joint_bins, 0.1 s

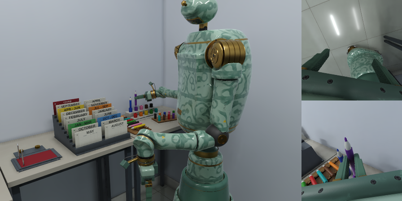R joints -19 19 61 83 118 -53 -66, 281 -674 946, 95 -24 -21, -25 -97 0, 15. L joints 2 -1 2 98 39 -119 38, 355 247 775, 0 0 -100, 0 -100 0, 110. Torso joints 412. Base. Camera 474 1032 1321, -17 -96 -23, -98 18 -1

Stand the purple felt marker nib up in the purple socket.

130 128 128 124 129 126 125 1 128 128 128 128 128 128 128 255 128 128 128 128
